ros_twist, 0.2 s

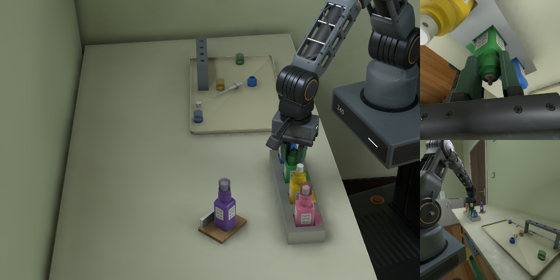R 469 225 104, 0 0 -100, 72 -69 0, 27. Base. Camera 1086 1373 1082, -27 -76 -58, -93 36 -3

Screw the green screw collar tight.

twist: {linear: {x: -0.004, y: 0.001, z: -0.001}, angular: {x: -0.04, y: 0.01, z: -2.02}}
gripper: {position: 0.021}
cmd_vel: {linear: {x: 0.000, y: 0.000}, angular: {z: 0.00}}
